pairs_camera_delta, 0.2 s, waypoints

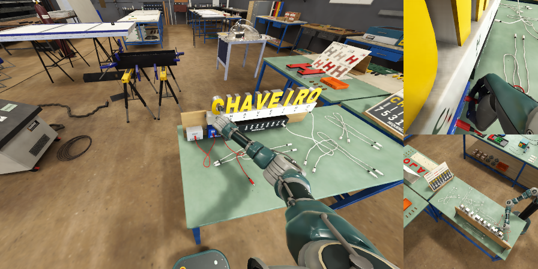R 121 2 864, -36 30 88, 93 7 36, 0, tips 14 36 105, 18 57 109, 6 45 63, -10 43 56, -22 42 51. Base. Head -11 46. Camera 668, 0 -70 -72

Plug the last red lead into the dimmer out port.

position x=-5 y=-6 z=+2 rotation rx=+0.5 ry=-0.6 rz=-0.1 thumb thumb_x=+7 thumb_y=+21 thumb_z=-13 index index_x=+5 index_y=-22 index_z=-16 middle middle_x=+0 middle_y=+0 middle_z=+0 ring ring_x=+0 ring_y=+0 ring_z=+0 little little_x=+1 little_y=+0 little_z=+1 | base forward=+0 left=+0 turn_left=+0.0 | head pan=+0.1 tilt=+0.0
